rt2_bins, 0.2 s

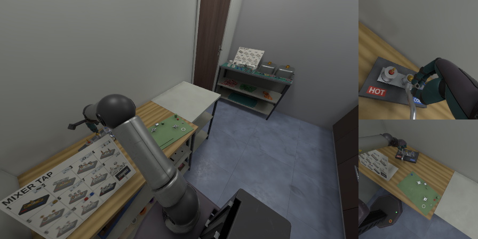R 737 21 169, 5 0 -100, 100 6 5, 5, tips 15 36 124, 24 55 125, 6 57 125, -10 43 56, -22 42 51. Base. Camera -4 90 756, 46 -56 -68, -77 -64 0

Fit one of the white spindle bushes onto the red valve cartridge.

0 142 153 115 128 128 128 255 128 128 128 128 128 128 128 128 128 128 128 128 128 128 128 128 128 128
